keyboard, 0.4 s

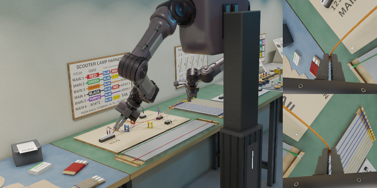R 253 534 1981, -3 80 60, -11 -60 79, 4. L -144 536 1548, -60 80 -2, 80 60 -9, 4. Base. Camera 1442, -1 24 97, 100 5 0

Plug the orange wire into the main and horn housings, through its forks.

R> a17 r11 w21 k1 e6 j14 x4 L> a14 r8 w25 i15 q7 x4
